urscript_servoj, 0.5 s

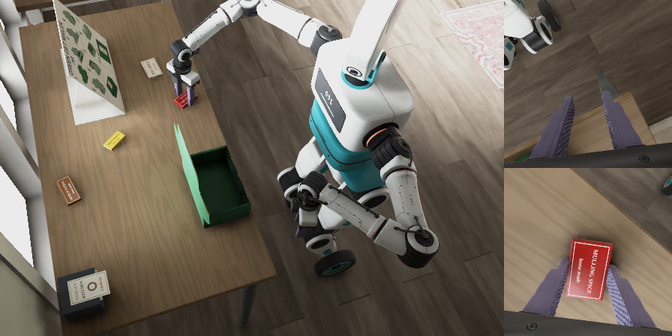R joints 98 55 -121 75 101 -68 -14, 513 -428 14, 0 0 -100, -50 87 0, 54. L joints 120 73 -113 132 100 -89 37, 329 289 152, 0 0 -100, 34 94 0, 40. Torso joints 341. Base. Camera 754 818 1514, -22 -48 -85, -94 33 6
servoj([1.7108, 0.9661, -2.1104, 1.3110, 1.7660, -1.1883, -0.2366]) # right
rq_move(148) # right
servoj([2.0918, 1.2675, -1.9643, 2.2989, 1.7507, -1.5473, 0.6488]) # left
rq_move(174) # left
set_torso([0.341])
set_base([0.000, 0.000, 0.0000])

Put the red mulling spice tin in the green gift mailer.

servoj([1.7994, 0.9971, -2.0704, 1.3470, 1.7631, -1.3057, -0.2287]) # right
rq_move(179) # right
servoj([2.0914, 1.2653, -1.9643, 2.2976, 1.7510, -1.5470, 0.6494]) # left
set_base([0.000, 0.000, -0.0002])
